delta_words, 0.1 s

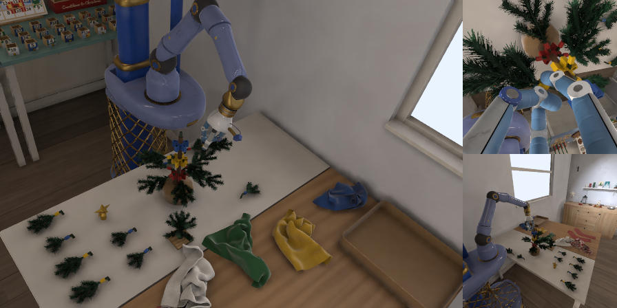R 32 951 1047, -35 93 -9, -91 -36 -21, 10, tips 0 19 122, 10 4 149, -9 3 149. Base. Camera 1211, 9 68 72, 99 -13 0

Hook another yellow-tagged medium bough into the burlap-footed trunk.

R left 23 down 9 near 6 cw 1 close 3t500500501i482496491m518497491 B500500500
